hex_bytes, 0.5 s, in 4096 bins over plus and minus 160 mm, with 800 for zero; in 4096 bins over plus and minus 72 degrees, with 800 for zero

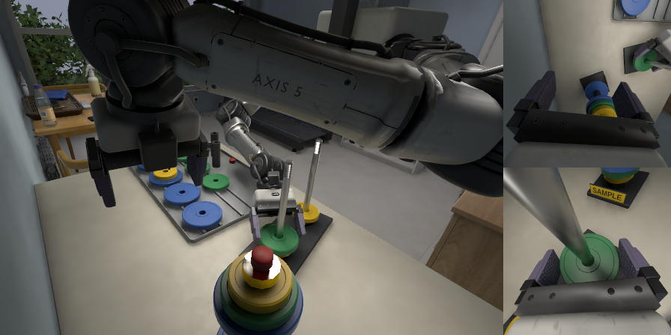R 86 409 440, 14 51 -85, -99 0 -16, 94. L -113 172 274, -13 97 22, 86 0 51, 94. Base. Camera 479, 3 48 88, 100 -6 0

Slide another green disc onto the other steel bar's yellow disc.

8427FE7DA800800800000800800800800800800000800800800
